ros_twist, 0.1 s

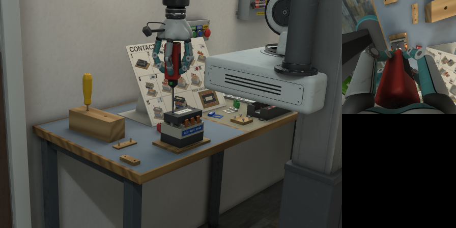R 406 51 250, -1 -2 -100, 42 -91 1, 32, tips 0 -31 145, 27 -11 146, 8 19 144, -6 19 144, -23 -6 145. Base. Camera -520 1077 548, 64 -71 -30, -73 -68 4

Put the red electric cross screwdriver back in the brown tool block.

twist: {linear: {x: 0.005, y: 0.001, z: -0.009}, angular: {x: 0.00, y: 0.02, z: 0.74}}
gripper: {position: 0.017}
thumb: {thumb_x: 0.000, thumb_y: 0.000, thumb_z: 0.000}
index: {index_x: 0.000, index_y: 0.000, index_z: 0.000}
middle: {middle_x: 0.007, middle_y: 0.006, middle_z: 0.021}
ring: {ring_x: 0.000, ring_y: 0.000, ring_z: 0.000}
little: {little_x: 0.000, little_y: 0.000, little_z: 0.000}
cmd_vel: {linear: {x: 0.000, y: 0.000}, angular: {z: 0.00}}
